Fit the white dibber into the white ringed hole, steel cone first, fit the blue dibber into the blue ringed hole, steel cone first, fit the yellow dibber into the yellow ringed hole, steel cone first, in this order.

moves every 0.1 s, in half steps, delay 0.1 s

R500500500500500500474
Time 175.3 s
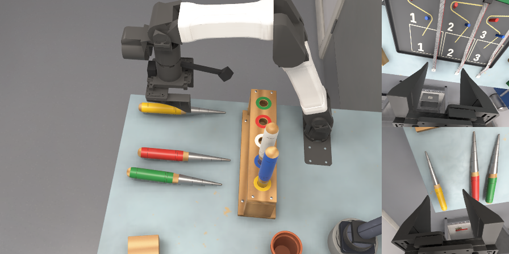C559 R490721402499600499490499401075 L475721255499600501491501400075

R504490494502500502500
R508476486504498504500
R513452470508496508500
R518428455510492514500
R522408439511488520500
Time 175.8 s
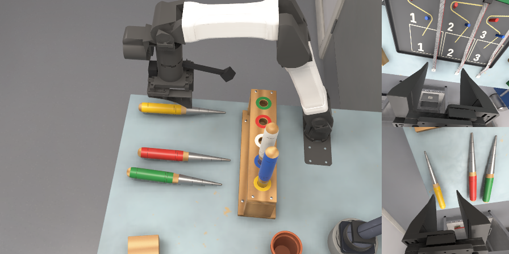C559 R490718400496600501492500400049 L475721255499600501491501400075

R528392427513486528500
R537388421513484532500
R543388421511484536500
R551392424509486540500
R558394428507486542500
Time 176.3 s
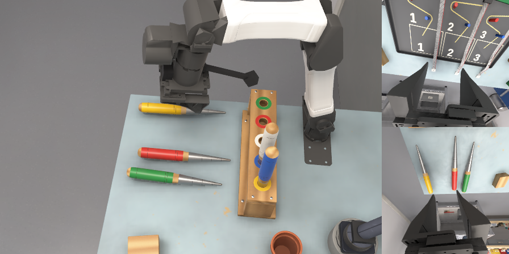C559 R495696382472596504506505400049 L475721255499600501491501400075

R570400434503486544500
R582406441501486542500
R596416451497486542500
R603422459495484542500
R615434474491484540500
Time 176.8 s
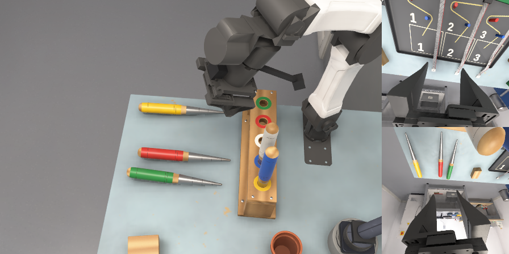C559 R512678369447585495520506402049 L475721255499600501491501400075

R621448486489482538500
R620474498487480536500
R614502508483478533500
R588532509481482531500
R554550498477486529500
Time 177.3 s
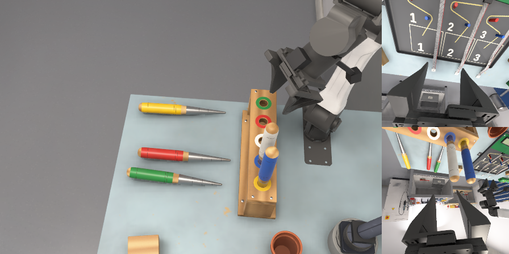C559 R536674367434571475539504408049 L475721255499600501491501400075

R515552484477490525500
R483542473481494519500
R467524467486496514500
hold
hold
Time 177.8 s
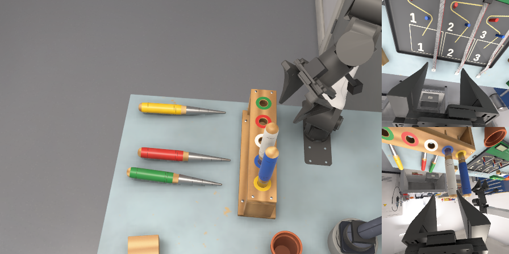C559 R538684367430564469542502409049 L475721255499600501491501400075

hold
R496494486
R492504486498498500500
R487514480498498498500
R475520467496500496500
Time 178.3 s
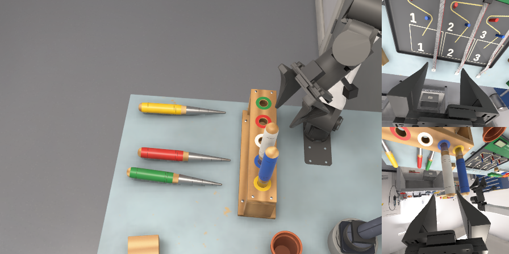C559 R536684364429562467543500410049 L475721255499600501491501400075

R465524455494498498500
R458522451
R454518450
R453512456492494502500
R457508463
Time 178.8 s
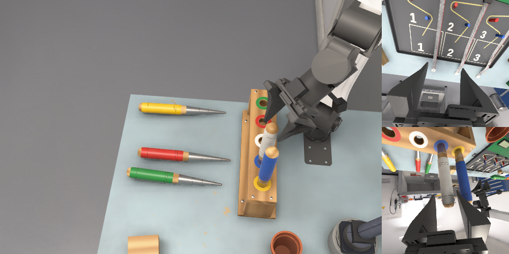C559 R530690359430564468541499409049 L475721255499600501491501400075

R469502471
hold
R491496484
hold
hold
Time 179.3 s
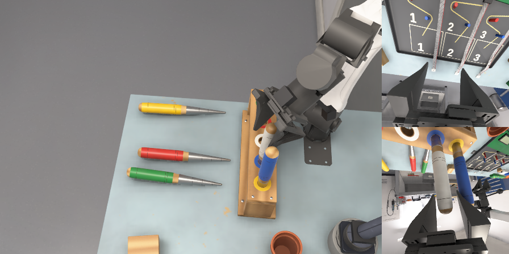C559 R526690356431563465543497410049 L475721255499600501491501400075

R498498494498498502460
R498500496498498502460
R498500496498498502460
R498498496498498502474
hold
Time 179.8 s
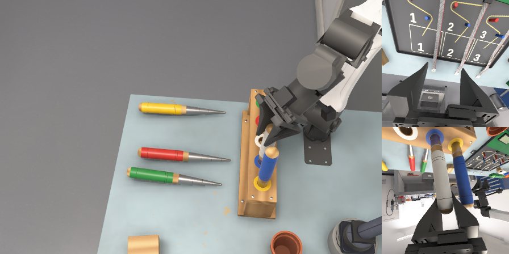C559 R526690355430563465543497410026 L475721255499600501491501400075

hold
R498480496
R498460498
R498432498500498502500
R498408498
R498394498
R500388502
